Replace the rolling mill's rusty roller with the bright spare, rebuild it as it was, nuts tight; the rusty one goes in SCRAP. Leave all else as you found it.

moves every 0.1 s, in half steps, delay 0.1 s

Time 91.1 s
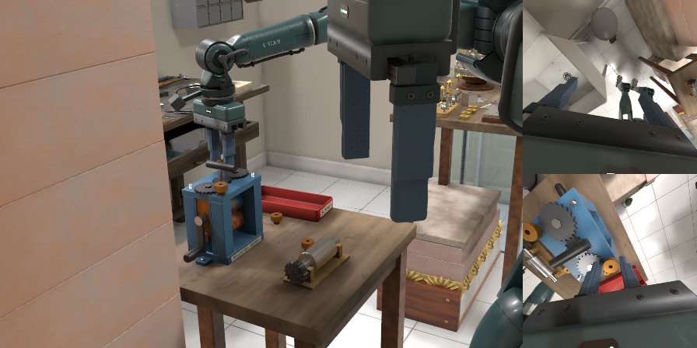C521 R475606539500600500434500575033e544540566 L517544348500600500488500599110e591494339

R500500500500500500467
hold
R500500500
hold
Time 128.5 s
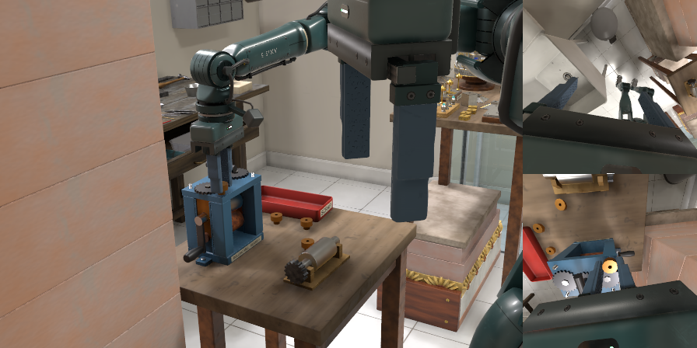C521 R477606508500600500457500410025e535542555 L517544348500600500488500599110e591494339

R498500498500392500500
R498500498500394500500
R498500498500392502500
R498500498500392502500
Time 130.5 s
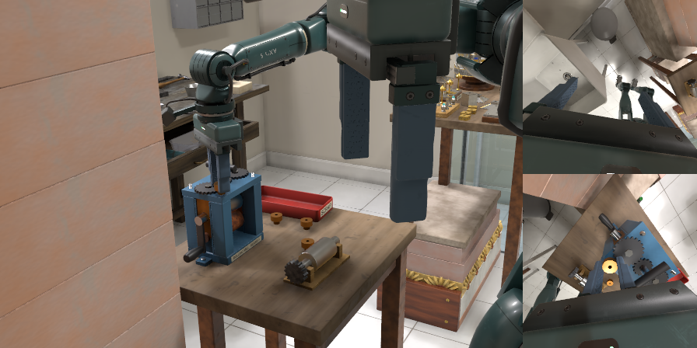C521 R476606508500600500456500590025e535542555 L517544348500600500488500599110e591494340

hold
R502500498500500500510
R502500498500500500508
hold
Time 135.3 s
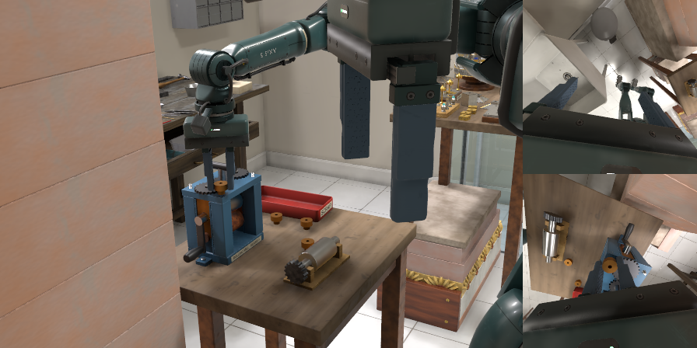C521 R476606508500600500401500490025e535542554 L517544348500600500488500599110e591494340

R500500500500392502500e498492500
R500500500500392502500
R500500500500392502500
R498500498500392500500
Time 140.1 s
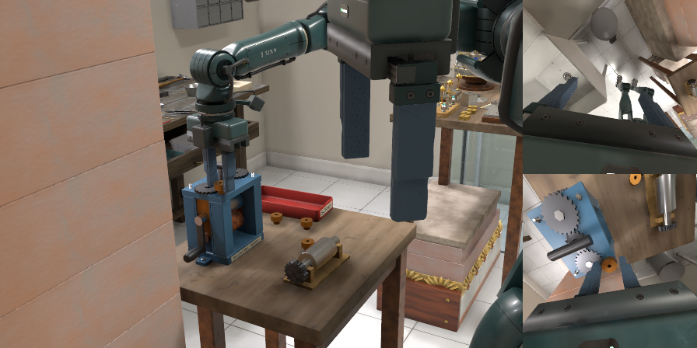C521 R476606507500600500567500426033e535542555 L517544348500600500488500599110e591493339

R500500500500606500500
R500500500500608500500
R500500500500608500500e500494500
R500500500500608500500
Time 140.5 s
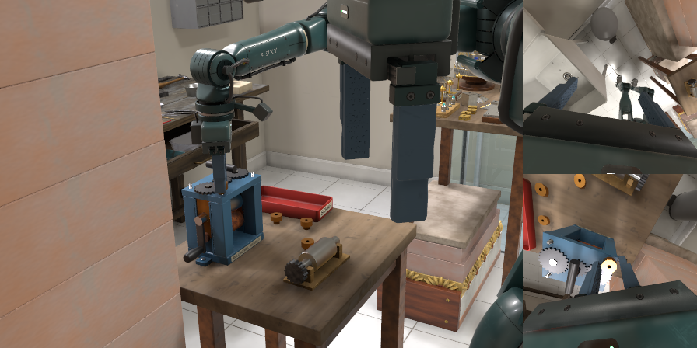C521 R476606507500600500502500400033e535542555 L517544348500600500488500599110e591493339

R500500500500606500500
R500500500498608500500
R500500500498608500500
R500500500500608500500
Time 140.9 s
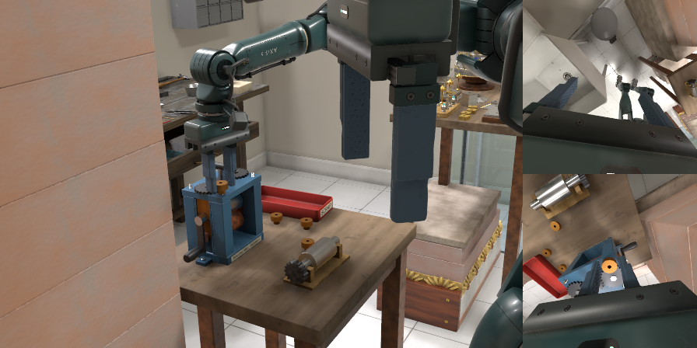C521 R476606507500600500428500431033e535542555 L517544348500600500488500599110e591493339

R500500500500606498500e498494498
R500500500500606500500
R500500500500608500500
R500500500500600500500
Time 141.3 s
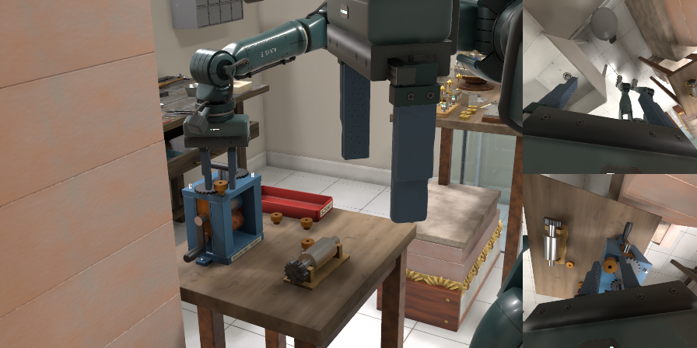C521 R476606507500600500400500506033e535541555 L517544348500600500488500599110e591493339

R500500500500562500500
R500500500500520500500
hold
hold
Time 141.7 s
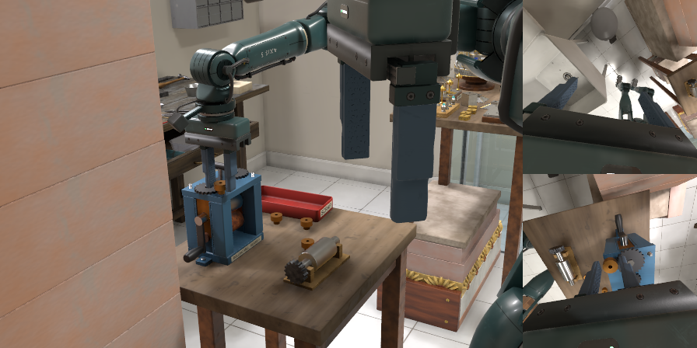C521 R476606507500600500414500552033e535542555 L517544348500600500488500599110e591493339

R500500500500500500467
hold
hold
hold
R502500500500492500500
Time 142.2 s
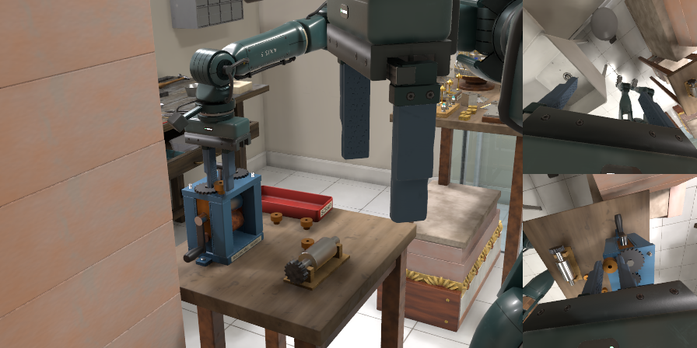C521 R476606508500600500415500552025e535542555 L517544348500600500488500599110e591493339

R502500500500454500500
R500500500500414500500
R500500500500396500500
R500500500500392500500
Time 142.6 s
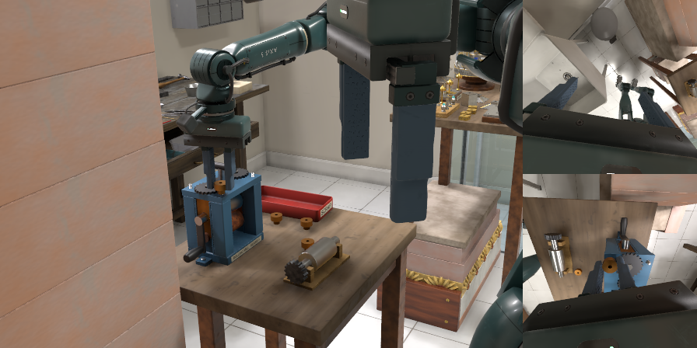C521 R476606508500600500402500520025e535542555 L517544348500600500488500599110e591493339

R500500500500392500500e498494500
R500500500500394500500
R500500500500392500500
R500500500500392500500
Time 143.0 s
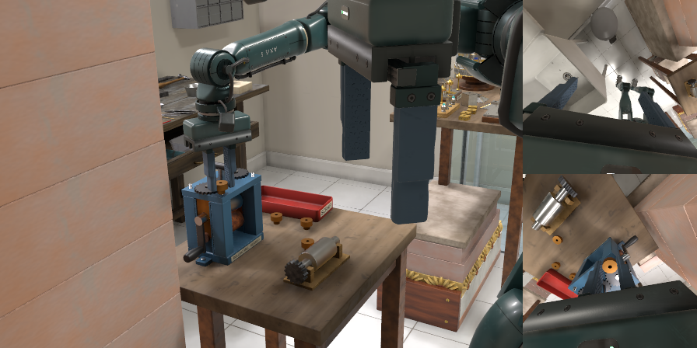C521 R477606508500600500418500442025e535541555 L517544347500600500488500599110e591494340

R498500500502394500500
R498500500500394500500
R498500500500392500500
R498500498500392502500e500494500
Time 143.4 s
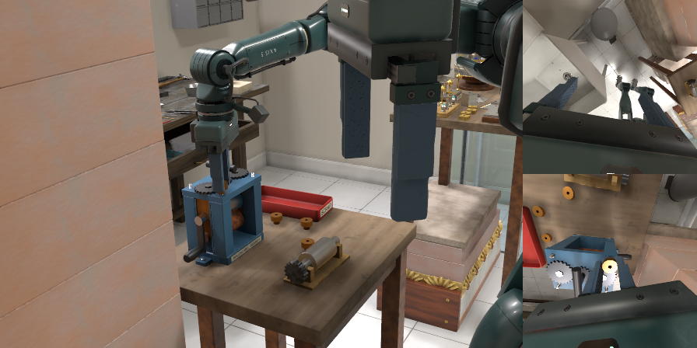C521 R477605508501600500487500401025e535542555 L517544348500600500488500599110e591494340

R498500498500392502500
R498500498500392502500
R498500498500392502500
R498500498500392502500
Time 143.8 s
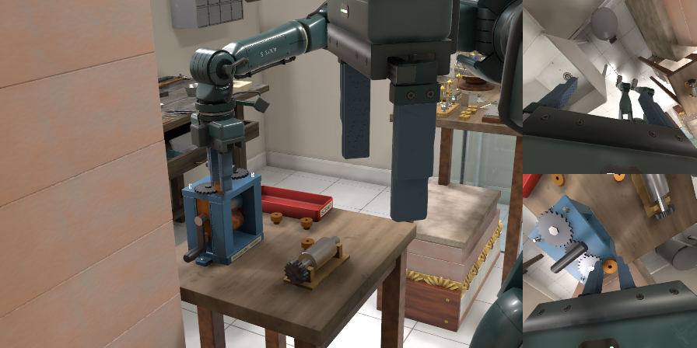C521 R477605508500600500564500423025e535541555 L517544348500600500488500599110e591494339

R499500496500394502500
R499500496500394502500
R499500496500392502500
R501500496500392502500
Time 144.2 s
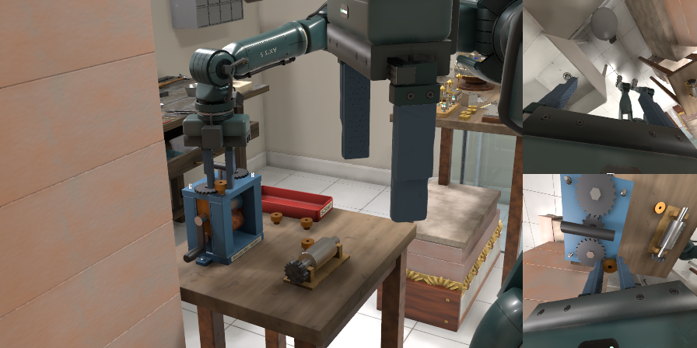C521 R476605508500600500600500494025e535542555 L517544348500600500488500599110e591494339

R501500496500392500500e500494500
R501500496500392500500
R501500496498394500500
R501500496500392500500
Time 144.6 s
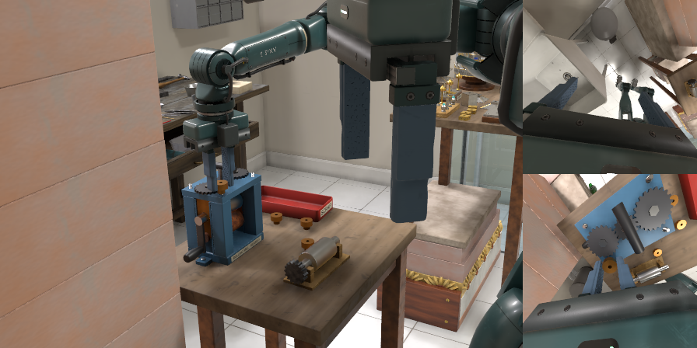C521 R476605508500600501572500570025e535542555 L517544348500600500488500599110e591494339

R503500496500390500500
R503500496498394500500
R502500498500392500500
R502500498500400500500
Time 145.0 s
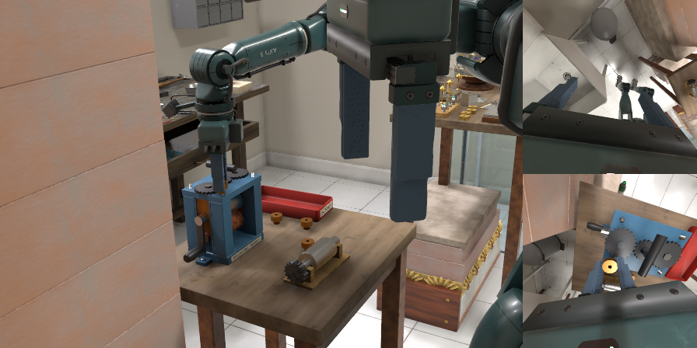C521 R476605508500600500498500600025e535542555 L517544348500600500488500599110e591494339

R502500498500438500500
hold
hold
hold
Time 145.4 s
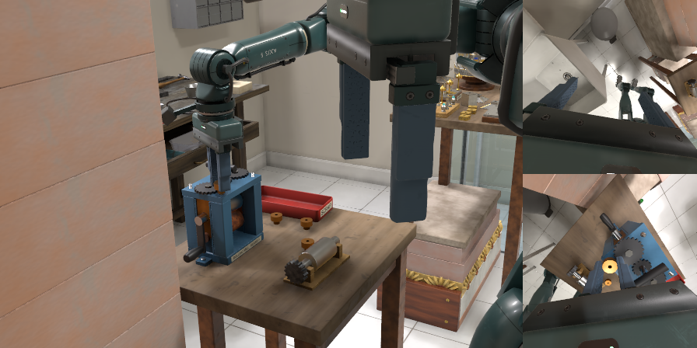C521 R476605508500600500452500588025e535542555 L517544348500600500488500599110e591494339

R502500498500500500510
R502500498500500500508
hold
hold
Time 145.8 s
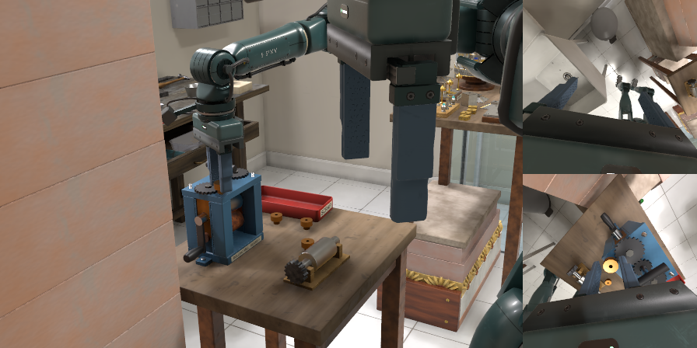C521 R477605507500600500451500587033e535542555 L517544348500600500488500599110e591494339

R500500502500524500500e496490497
R500500502500566500500
R500500500500594500500
R500500500498600500500
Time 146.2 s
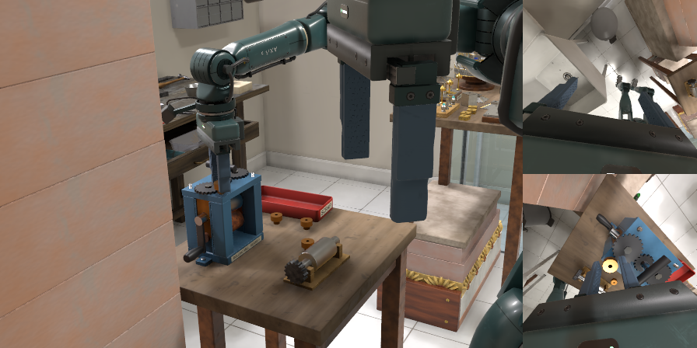C521 R477605508500600500473500596033e535541555 L517544348500600500488500599110e591494339

R498500500498602500500
R500500500500604500500
R500500500500602500500
R500500500500602500500
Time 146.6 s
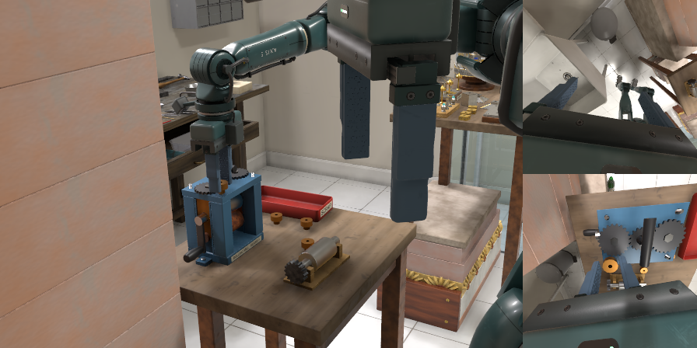C521 R476605508500600500549500587033e535542555 L517544348500600500488500599110e591494339

R500500500500604500500
R500500498498602500500
R500500500498602500500e502494502
R500500500500602500500
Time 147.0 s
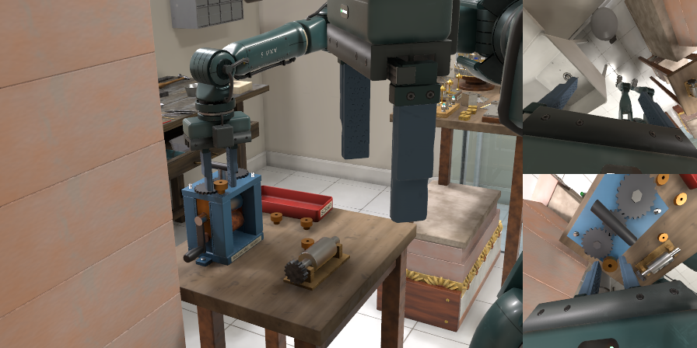C521 R476605507500600500596500527033e535542555 L517544348500600500488500599110e591494339

R500500500500604500500
R500502500500602500500
R500500500500602500500
R500500500500604500500
